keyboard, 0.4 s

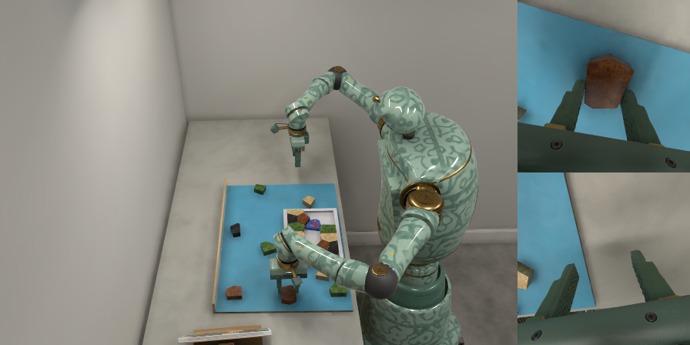R 98 1274 1694, 0 100 0, -7 0 100, 61. L 40 1342 1108, 0 100 0, -100 0 -2, 42. Base. Camera 1379, -2 62 78, 100 4 0

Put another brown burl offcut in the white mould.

L> d1 r36 w3 e1 x3
